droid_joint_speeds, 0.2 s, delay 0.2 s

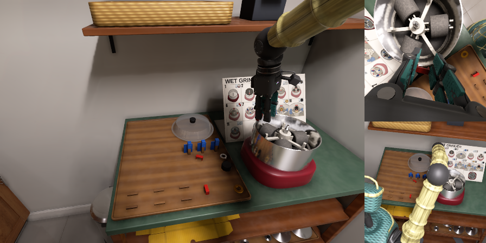R joints 156 10 16 104 -30 -60 155, 708 -203 238, 2 -19 -98, -79 60 -13, 28. Torso joints 559. Base. Head 8 34. Camera 138 12 566, 82 11 -56, 14 -99 0

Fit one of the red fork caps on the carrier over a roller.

[-0.13, -0.18, -0.24, -0.06, 0.24, 0.19, -0.12, 1.00, 0.001, 0.000, 0.000, 0.00, 0.00, 0.00]
